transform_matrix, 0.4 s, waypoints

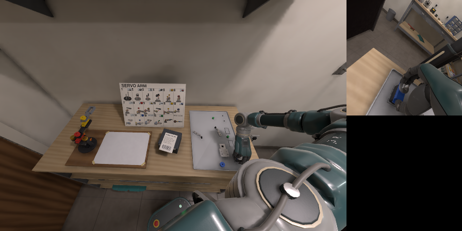R 153 -481 45, -4 2 -100, -86 52 4, 36, tips 15 21 124, 24 73 125, 6 72 125, -10 41 60, -21 40 54. Base. Head -29 50. Camera 118 -44 690, 56 -31 -77, -49 -87 0
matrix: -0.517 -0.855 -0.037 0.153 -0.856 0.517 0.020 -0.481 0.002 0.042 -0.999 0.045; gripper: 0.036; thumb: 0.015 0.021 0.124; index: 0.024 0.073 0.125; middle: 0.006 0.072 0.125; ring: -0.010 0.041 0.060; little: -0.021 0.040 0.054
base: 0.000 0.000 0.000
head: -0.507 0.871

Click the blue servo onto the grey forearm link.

matrix: -0.525 -0.850 -0.038 0.161 -0.851 0.524 0.028 -0.474 -0.004 0.047 -0.999 0.080; gripper: 0.022; thumb: 0.017 0.038 0.120; index: 0.023 0.065 0.123; middle: 0.006 0.064 0.123; ring: -0.010 0.042 0.056; little: -0.022 0.042 0.051
base: 0.000 0.000 -0.001
head: -0.506 0.872
